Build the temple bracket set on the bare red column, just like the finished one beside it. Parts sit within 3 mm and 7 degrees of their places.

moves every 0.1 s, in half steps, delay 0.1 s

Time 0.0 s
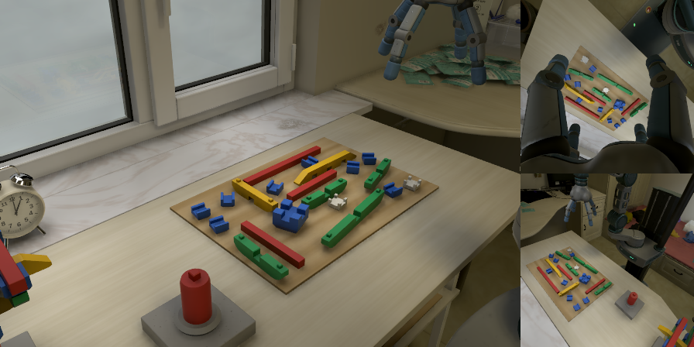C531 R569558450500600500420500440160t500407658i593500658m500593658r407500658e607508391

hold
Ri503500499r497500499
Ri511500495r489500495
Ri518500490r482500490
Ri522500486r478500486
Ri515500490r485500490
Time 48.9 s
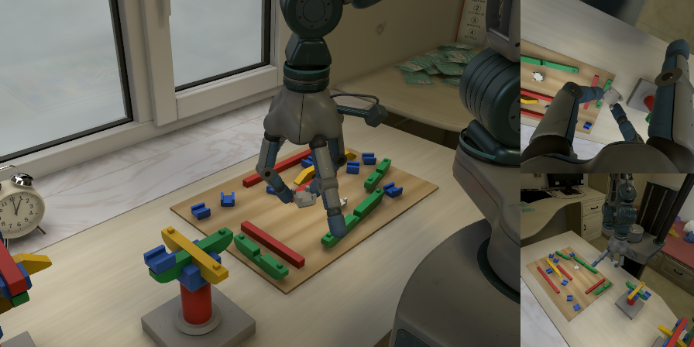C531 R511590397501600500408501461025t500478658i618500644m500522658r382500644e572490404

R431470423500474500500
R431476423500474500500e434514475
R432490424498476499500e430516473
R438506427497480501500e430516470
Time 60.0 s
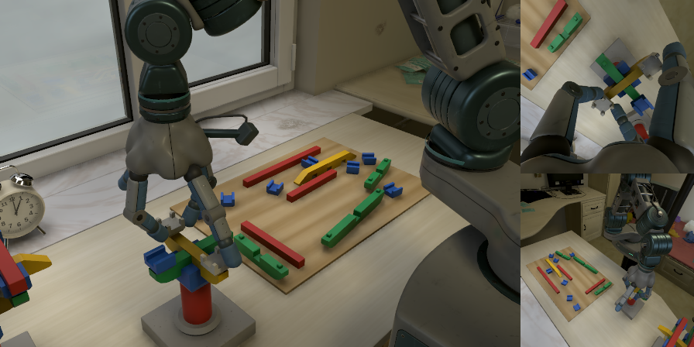C531 R471594383499600500431499428025t500478657i614500646m500522657r381500643e536499395

hold
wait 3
Rm500499500
Rt500499500m500499500
Rt500498500m500502500
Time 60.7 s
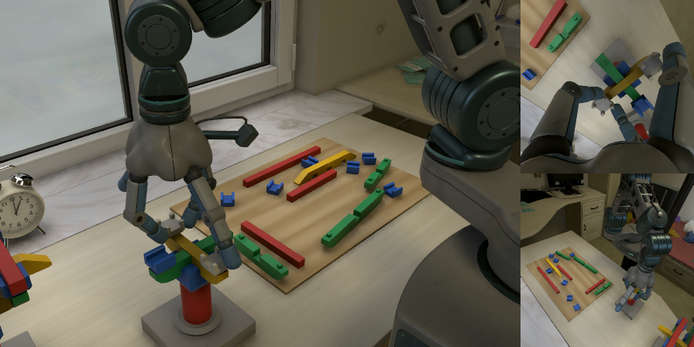C531 R471595383499600500431499428026t500478657i614500646m500523658r381500643e536499395

Rt500496500m500503500
hold
Ri503500498r498500498
Rt500499500i506500495r497500497
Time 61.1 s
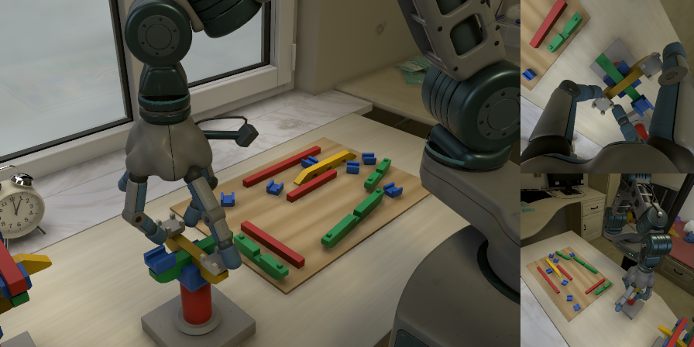C531 R471595383499600500431499428032t500474657i614500646m500526658r381500643e536499395

Ri507500494m500501500r496500496
R502494501i507500495
R502480501r497500498
R507464513t500499501i503500498
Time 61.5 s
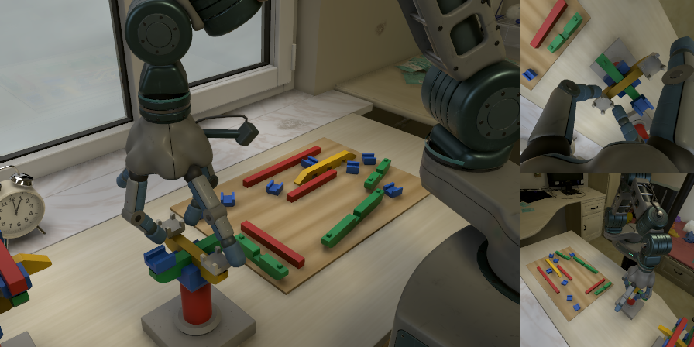C531 R471593383499600500431499428034t500474657i623500639m500526658r377500639e537499396

R517448532
R529450559500502500500t500499500r499500499
R541468582
R545496596499502497500
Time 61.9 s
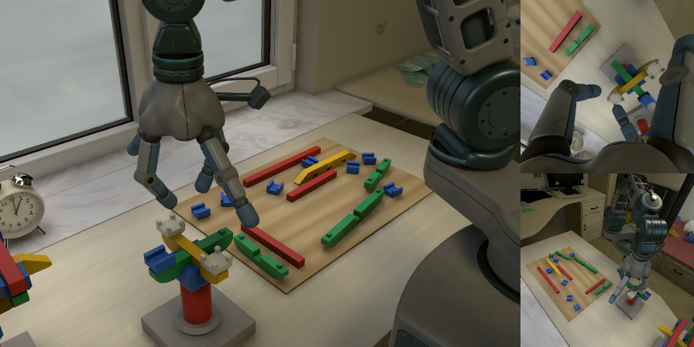C531 R476584392498600500430499429035t500473658i624500638m500527658r376500638e543496399

R546516599
R547530597
R548536595500502500500
R546540594499504497500
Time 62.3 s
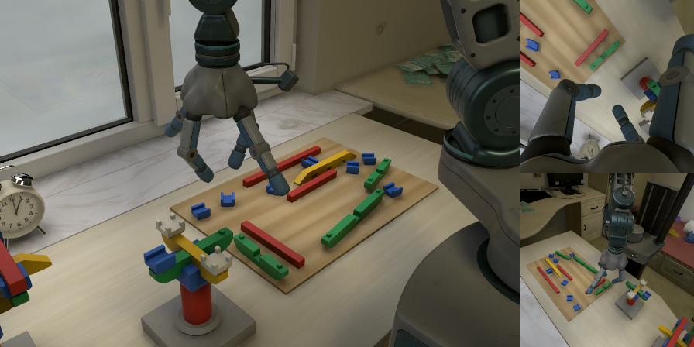C531 R487589415499600499429499429035t500473657i624500638m500527658r376500638e553495408

R546540594
R546540594e518516537
R546538594500502500500
R546538594498504499500
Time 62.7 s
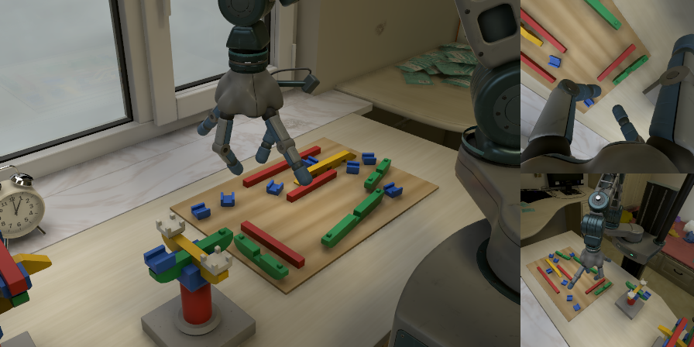C531 R496597433501600498428499430035t500473657i624500638m500527658r376500638e556497414

R544540595499504497500
R544540595501504498500
R548540595501504498500
R546538594
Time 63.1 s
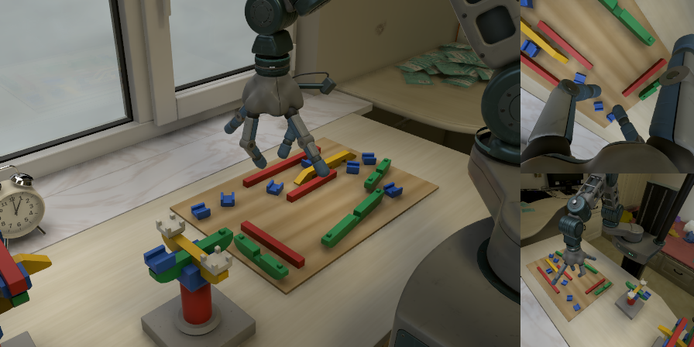C531 R508606456502600497426500432035t500473657i624500638m500527658r376500638e558502426

R546538594500502500500
R546540594500502500500
R546540594
R545540593501502498500
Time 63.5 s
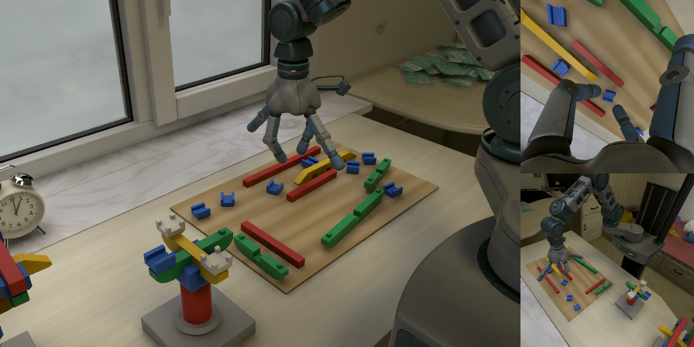C531 R518615476503600496426499433035t500473657i624500638m500527658r376500638e559509438

R544538590
R540536581
R532534566
R522530544
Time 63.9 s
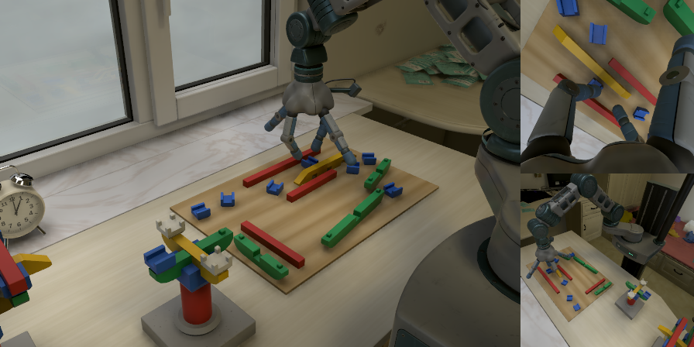C531 R526623493503600496425500434035t500473657i624500638m500527658r376500638e560517448

R511526522500502500500
R502518508
hold
hold
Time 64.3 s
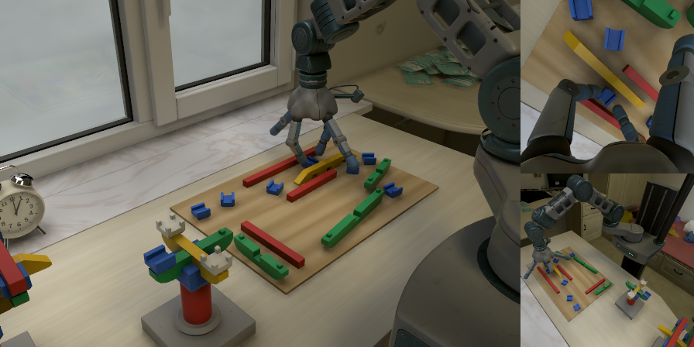C531 R528627497503600495425499434035t500473657i624500638m500527658r376500638e560520451

hold
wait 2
R500506500500498500500
R500512500
R498518499
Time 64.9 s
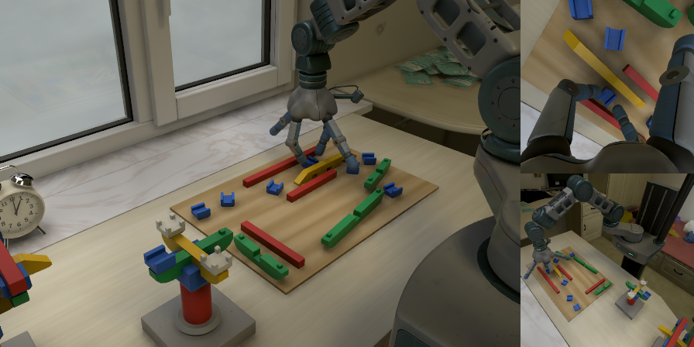C531 R528627496503600496425500434035t500473657i624500638m500527658r376500638e560521451

R498520499500498500500t500505500m500495500
R500518500
R500512500m500495500
Rt500505500m500495500
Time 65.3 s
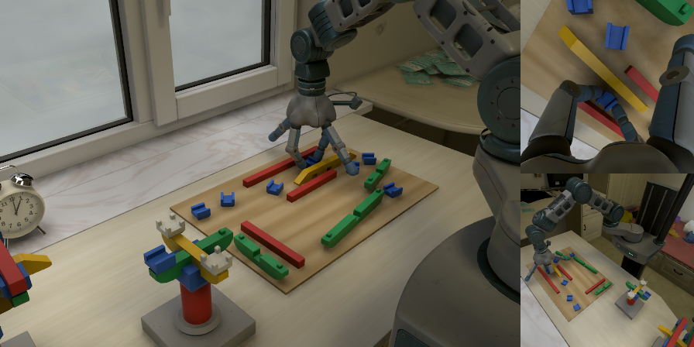C531 R528632496504600495426500433027t500477657i624500638m500523658r376500638e558523452

Rt500501500m500497499
Rt500501499i498500502m500497498r502500502
Ri497500503r503500503
R500498500
